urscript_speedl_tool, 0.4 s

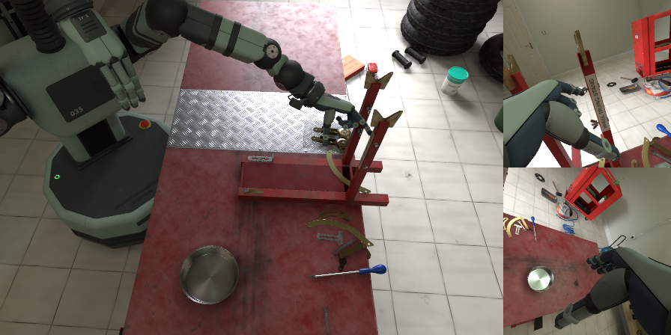R -213 409 447, 0 100 0, 67 0 -74, 81, tips 13 -10 103, 18 89 104, 3 90 105, -11 90 102. L 225 672 543, 28 77 -57, -96 28 -9, 63, tips 13 11 103, 14 -94 102, 5 -36 62, -8 -34 55. Camera 945, 0 83 56, 100 0 0

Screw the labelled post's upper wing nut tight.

speedl(in_tool([0.000, 0.000, 0.000, 0.00, 0.00, 0.00]), a=5) # right
rq_move(0) # right
set_thumb([0.000, 0.000, 0.000]) # right
set_index([0.000, 0.000, 0.000]) # right
set_middle([0.000, 0.000, 0.000]) # right
set_ring([0.000, 0.000, 0.000]) # right
speedl(in_tool([-0.007, 0.005, 0.005, 0.00, 0.00, 0.00]), a=5) # left
rq_move(102) # left
set_thumb([0.000, 0.000, 0.000]) # left
set_index([-0.002, 0.000, -0.001]) # left
set_middle([0.000, 0.000, 0.000]) # left
set_ring([0.000, 0.000, 0.000]) # left
